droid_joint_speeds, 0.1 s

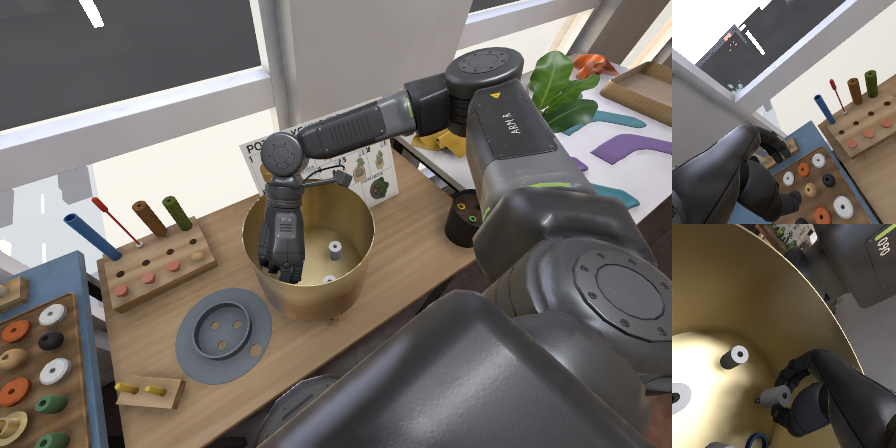R joints 92 46 -109 108 126 -66 -109, 326 -126 185, 9 19 -98, -89 46 1, 19, tips 14 30 124, 24 65 125, 6 64 124, -10 43 56, -22 41 51. L joints 119 68 -115 111 73 -60 48, 490 322 323, -1 0 -100, -100 1 1, 46, tips 15 -17 124, 24 -77 126, 7 -77 126, -10 -40 66, -22 -39 59. Torso joints 315. Base. Head -36 52. Camera 65 -43 678, 48 -36 -80, -59 -81 2

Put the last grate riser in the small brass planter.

[-0.03, -0.01, 0.00, -0.03, -0.01, 0.00, -0.02, 0.96, 0.000, 0.000, 0.000, 0.000, 0.000, 0.000, 0.000, 0.000, 0.000, 0.000, 0.000, 0.000, 0.000, 0.000, 0.000, 0.00, 0.00, 0.00, 0.00, 0.00, 0.00, 0.00, 0.53, 0.000, 0.000, 0.000, 0.000, 0.000, 0.000, 0.000, 0.000, 0.000, 0.000, 0.000, 0.000, 0.000, 0.000, 0.000, 0.000, 0.000, 0.000, 0.00, 0.00, 0.00]
